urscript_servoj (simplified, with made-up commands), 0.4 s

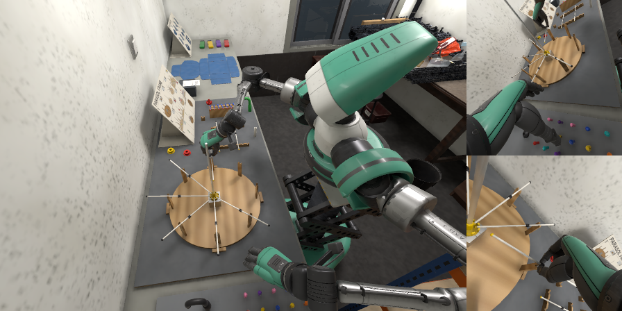R joints 103 50 -88 123 53 -91 71, 511 -146 143, -1 -19 -98, 100 -4 0, 0, tips 15 37 125, 16 56 125, 6 45 63, -10 42 56, -22 41 51. L joints 66 113 -52 124 130 -59 -49, 379 350 177, 0 1 -100, -57 82 1, 96, tips 15 12 123, 21 -106 124, 4 -106 125, -12 -107 122, -28 -104 102. Torso joints 173. Base. Camera 494 516 826, -8 -68 -73, -99 14 -2
right: servoj([1.7985, 0.8708, -1.5337, 2.1431, 0.9312, -1.5889, 1.2314])
right: rq_move(255)
right: set_thumb([0.015, 0.037, 0.125])
right: set_index([0.016, 0.056, 0.125])
right: set_middle([0.006, 0.045, 0.063])
right: set_ring([-0.010, 0.042, 0.056])
right: set_little([-0.022, 0.041, 0.051])
left: servoj([1.1504, 1.9751, -0.9114, 2.1652, 2.2671, -1.0215, -0.8564])
left: rq_move(0)
left: set_thumb([0.015, 0.012, 0.123])
left: set_index([0.021, -0.106, 0.124])
left: set_middle([0.004, -0.106, 0.125])
left: set_ring([-0.012, -0.107, 0.122])
left: set_little([-0.028, -0.104, 0.102])
set_torso([0.173])
set_base([0.000, 0.000, 0.0000])

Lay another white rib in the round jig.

right: servoj([1.7680, 0.7583, -1.5587, 2.0833, 0.8791, -1.6142, 1.2787])
right: set_thumb([0.016, 0.046, 0.122])
right: set_index([0.017, 0.048, 0.122])
right: set_middle([0.006, 0.045, 0.062])
right: set_ring([-0.011, 0.042, 0.057])
right: set_little([-0.021, 0.041, 0.051])
left: servoj([1.1498, 1.9744, -0.9140, 2.1644, 2.2677, -1.0200, -0.8583])
set_base([0.000, 0.000, 0.0001])
